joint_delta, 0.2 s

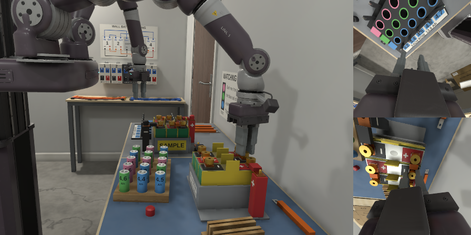R joints 12 60 20 55 0 45 -119, 567 -294 132, 0 0 -100, 96 29 0, 19. L joints 41 17 42 102 0 17 -100, 301 399 178, 0 0 -100, -85 -52 0, 34. Torso joints 825. Base. Camera 285 -887 349, 16 96 -21, 99 -15 3

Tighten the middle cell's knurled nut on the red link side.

R500501500499500501769481 B500500500
